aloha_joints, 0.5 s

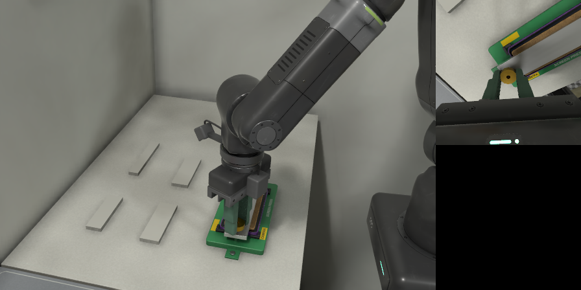R joints -21 32 109 0 39 -127, 436 73 53, 0 0 -100, -53 -85 0, 25. Torso joints 467. Camera 401 703 566, 10 -86 -50, -99 -13 3
[-0.365, 0.564, 1.896, -0.003, 0.680, -2.214, 0.23, 0.467]

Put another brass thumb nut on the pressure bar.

[-0.364, 0.565, 1.895, -0.002, 0.683, -1.017, 0.09, 0.467]
